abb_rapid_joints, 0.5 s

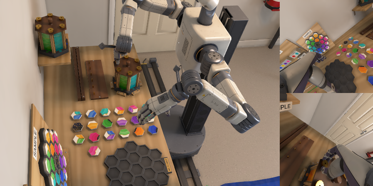R joints 110 -3 -107 78 108 -115 170, 494 5 163, 0 0 -100, -10 -100 0, 18, tips 15 29 124, 24 62 125, 7 63 126, -10 43 56, -21 41 51. L joints 86 93 -49 105 92 -89 13, 431 498 307, 0 0 -100, -100 0 0, 96, tips 15 12 123, 21 -106 124, 4 -106 125, -13 -107 122, -28 -104 102. Torso joints 624. Base. Camera 723 1140 1197, -22 -64 -74, -97 21 11
T_ROB_R: MoveAbsJ [110.4,-3.0,-106.9,77.9,108.1,-114.6,170.2], vmax, fine, tool0;
T_ROB_R: g_MoveTo 17.8;
T_ROB_R: Set_thumb [15.0,29.3,124.0];
T_ROB_R: Set_index [23.8,61.7,125.2];
T_ROB_R: Set_middle [6.5,62.6,125.6];
T_ROB_R: Set_ring [-9.8,42.7,55.9];
T_ROB_R: Set_little [-21.4,41.4,51.3];
T_ROB_L: MoveAbsJ [85.6,93.0,-49.5,105.1,91.7,-88.7,12.8], vmax, fine, tool0;
T_ROB_L: g_MoveTo 96.0;
T_ROB_L: Set_thumb [15.1,12.0,123.1];
T_ROB_L: Set_index [21.1,-105.7,124.2];
T_ROB_L: Set_middle [4.0,-106.2,125.3];
T_ROB_L: Set_ring [-12.5,-106.9,121.5];
T_ROB_L: Set_little [-28.1,-104.4,102.2];
Set_torso [624.1];
Set_base [0.0,0.0,0.0];

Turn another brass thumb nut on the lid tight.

T_ROB_R: MoveAbsJ [115.6,-6.0,-115.6,74.4,119.2,-109.5,172.7], vmax, fine, tool0;
T_ROB_R: g_MoveTo 37.1;
T_ROB_R: Set_thumb [14.5,20.9,124.4];
T_ROB_R: Set_index [23.6,73.8,125.5];
T_ROB_R: Set_middle [6.2,71.9,125.6];
T_ROB_R: Set_ring [-9.8,40.9,61.6];
T_ROB_R: Set_little [-21.4,39.8,55.9];
T_ROB_L: MoveAbsJ [85.6,93.3,-49.6,105.2,91.9,-88.5,12.7], vmax, fine, tool0;
Set_torso [624.9];
Set_base [0.1,0.1,0.0];
